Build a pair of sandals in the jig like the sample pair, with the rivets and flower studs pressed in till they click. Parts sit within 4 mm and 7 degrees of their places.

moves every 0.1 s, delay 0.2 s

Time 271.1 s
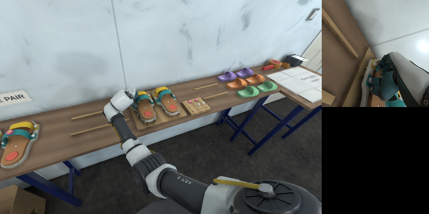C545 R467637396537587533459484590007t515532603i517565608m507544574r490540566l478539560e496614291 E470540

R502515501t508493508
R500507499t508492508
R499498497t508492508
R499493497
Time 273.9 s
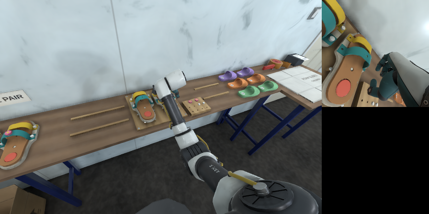C545 R533622401538591516475493597013t518527607i517567608m507544574r490540566l478539560e542617304 E470540

R557502505497504501500
R556502505498504501500
R555503505498504501500
R547509505498504501500
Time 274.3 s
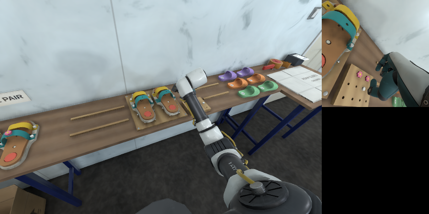C545 R560624403537592509482497598013t518527607i517567608m507544574r490540566l478539560e563610304 E470540

R535515503498503500500
R523523501499502500500
R513526500
R506526499
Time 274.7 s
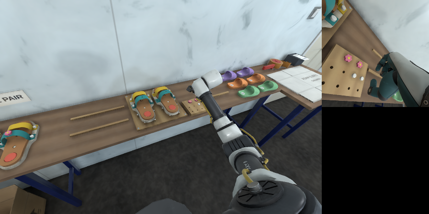C545 R573632405537593505486500599013t518527607i517567608m507544574r490540566l478539560e574606303 E470540

R502521499
R500512499
hold
hold
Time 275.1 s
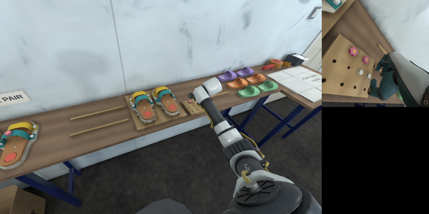C545 R574640405537593505486500599013t518527607i517567608m507544574r490540566l478539560e573609301 E470540

hold
R499503500
R500509501
R500512500
R500509499500501499500
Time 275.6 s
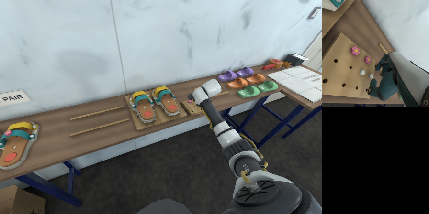C545 R574642406537593506486500599013t518527607i517567608m507544574r490540566l478539560e572609301 E470540

R500505498
R499500499500500500500
hold
Rt500505500i500495500
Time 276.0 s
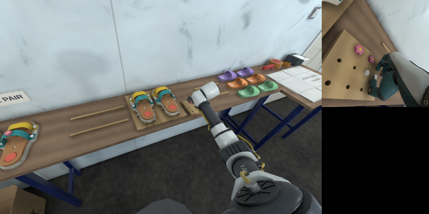C545 R574644406537593506486500599013t518527607i517566608m507544574r490540566l478539560e571610301 E470540

R500500498
hold
Ri500495501
Rt500502500
Rt500497500i501495501
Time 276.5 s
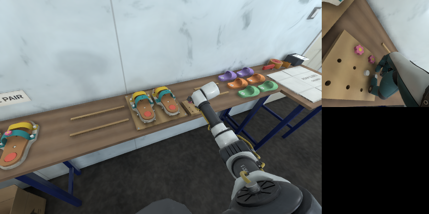C545 R574644406537593506486500599007t517531607i518562607m507544574r490540566l478539560e571610301 E470540

Ri501495500
Ri501495500
Ri500495500
Ri500496501
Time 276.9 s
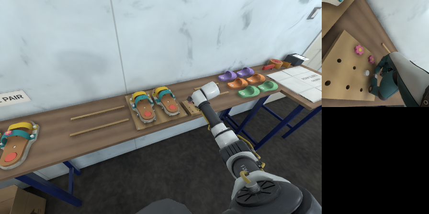C545 R574644406537593506486499599006t517529607i519556607m507544574r490540566l478539560e571610301 E470540

Rt500501499i499500500
Rt500504499i500498499m500500499r500500499l501501499
Rt501505498i501498498m500500497r500500497l501501497
hold
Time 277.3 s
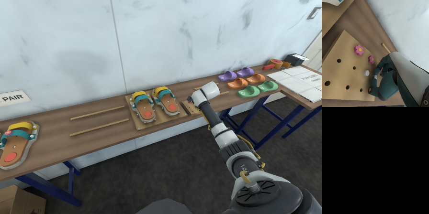C545 R574644406537593506486499599005t517529606i519554607m507544574r490540566l478539560e571610301 E470540

Rm500500497r500500497
Rt499502499i500496499m500500497r500500497l500500498
Rm500500497l500500498
Rm500500497r500500497l500500498
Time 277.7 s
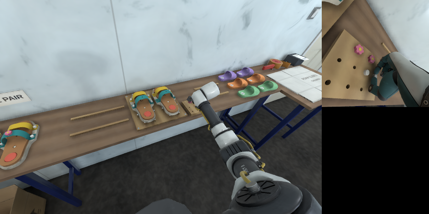C545 R574644406537593506486499599003t518531606i519555607m507544570r490540562l479540557e571610301 E470540

R500498499i501496498m500500497l500501498
R500494499
R500490498m500501497r499501498l500501498
R499487498t500501499i501497498m500501499
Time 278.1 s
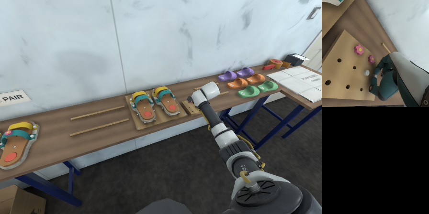C545 R574644406537593505486500599003t518532607i519555608m507544567r491540559l479540554e571610301 E470540

R499483498t500500499m500500501r500501500l501500500
R499476499i500497498
R493472500m500499502r500500502l500500502
R480474501500498500500
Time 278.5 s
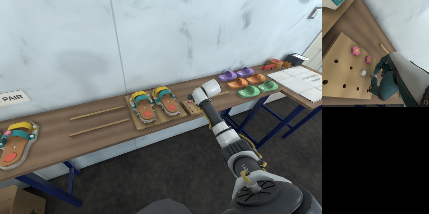C545 R574639406537593505486500599003t518531606i520555608m507544566r490541558l479541553e573608302 E470540

R464478503500497500500
R452482504500495500500
R446485505500495500500
R444486506500495500500
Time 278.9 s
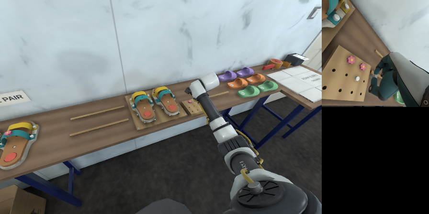C545 R564630407537593506483500599003t518531606i519555608m507543567r490541560l478541554e563609306 E470540

R445487505500495500500
R445487505500495500500
R444487505500494500500
R444486505500494500500
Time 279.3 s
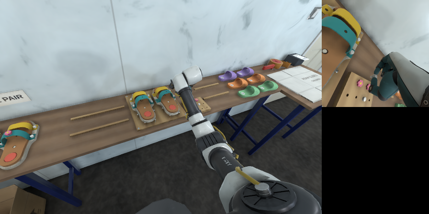C545 R539624410536593509475500597003t518531606i519555608m507543567r490541560l478541555e542609311 E470540

R445487505501495499500
R445486506501495500500
R447489505500495500500
R451493505500495500500
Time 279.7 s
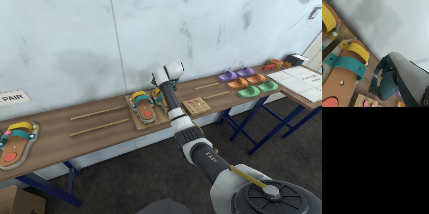C545 R518620413536592512468500595003t518531606i519555608m507543567r490541560l478541555e523604314 E470540

R459502503501495500500
R470509502
R483519500500499500500
R491526500
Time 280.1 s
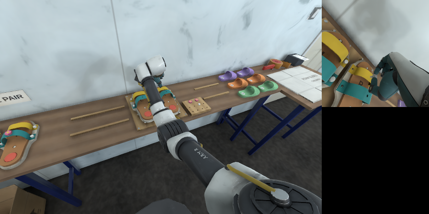C545 R499620415535592515462500592003t518531606i519555608m507543567r490541560l478541555e512599314 E470540

R496529499
R499526499
R500517498
R500507498
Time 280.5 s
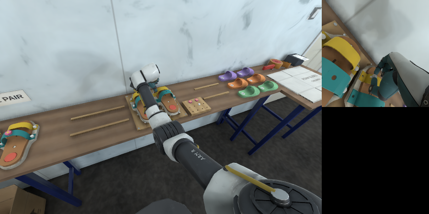C545 R496630416535592514462500592003t518531606i519555608m507543567r490541560l478541555e511601312 E470540

hold
hold
R500499501
R500501502
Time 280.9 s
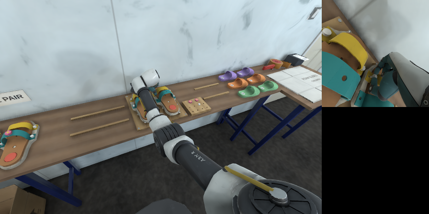C545 R496634416535592515462500592003t518531606i519555608m507543567r490541560l478541555e512602312 E470540

R501502502
R501501501
R500500500
R499500499
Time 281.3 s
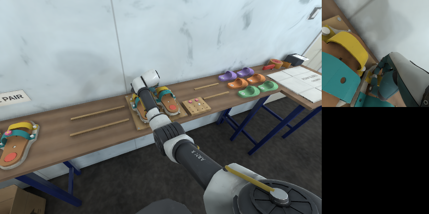C545 R496635417535592515462500592003t518531606i519555608m507543567r490541560l478541555e512601312 E470540

R499502498
R500502498
R500502498
R500501499
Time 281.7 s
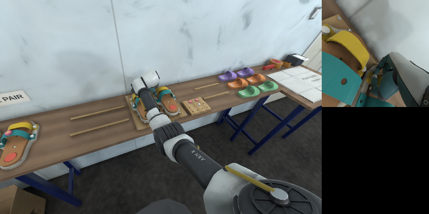C545 R496637417535592515462500592003t518531606i519555608m507543567r490541560l478541555e512601312 E470540

R499500499
hold
hold
R500498498
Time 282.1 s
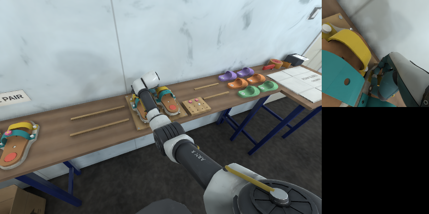C545 R496638417535592515462500592003t518531606i519555608m507543567r490541560l478541555e511601312 E470540

hold
Ri500498499
Ri500499500
Rt500498500i500502500
Rt500495501i500505500
Rt500494501
